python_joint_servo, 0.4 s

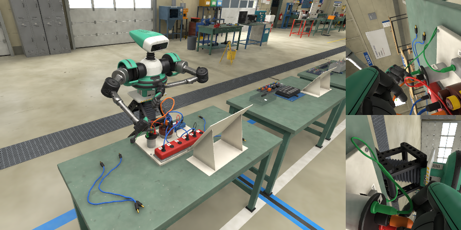R joints 99 51 -121 64 153 -105 168, 433 -270 147, -1 77 -64, -100 1 2, 0, tips 10 38 123, 16 58 125, 7 45 63, -10 43 56, -22 42 51. L joints 92 18 -115 140 -5 -75 29, 310 -112 191, 88 -11 -46, 10 99 -5, 15, tips 15 -26 125, 15 -67 125, 7 -44 74, -10 -41 66, -22 -39 60. Torso joints 285. Base. Camera 1427 -936 917, -67 57 -48, 63 78 4
right.servo_j([1.725, 0.893, -2.115, 1.124, 2.663, -1.833, 2.938])
right.gripper.move(0.000)
right.move_thumb(0.010, 0.038, 0.123)
right.move_index(0.016, 0.058, 0.125)
right.move_middle(0.007, 0.045, 0.063)
right.move_ring(-0.010, 0.043, 0.056)
right.move_little(-0.022, 0.042, 0.051)
left.servo_j([1.604, 0.306, -2.008, 2.443, -0.088, -1.313, 0.514])
left.gripper.move(0.015)
left.move_thumb(0.015, -0.026, 0.125)
left.move_index(0.015, -0.067, 0.125)
left.move_middle(0.007, -0.044, 0.074)
left.move_ring(-0.010, -0.041, 0.066)
left.move_little(-0.022, -0.039, 0.060)
torso.move(0.285)
base.move(0.000, 0.000, 0.000)

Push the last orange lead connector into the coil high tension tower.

right.servo_j([1.701, 0.873, -2.116, 1.090, 2.656, -1.826, 2.918])
right.gripper.move(0.001)
right.move_thumb(0.020, 0.072, 0.105)
right.move_index(0.023, 0.023, 0.105)
right.move_middle(0.007, 0.044, 0.063)
left.servo_j([1.607, 0.306, -2.003, 2.436, -0.080, -1.306, 0.512])
left.move_little(-0.021, -0.039, 0.059)
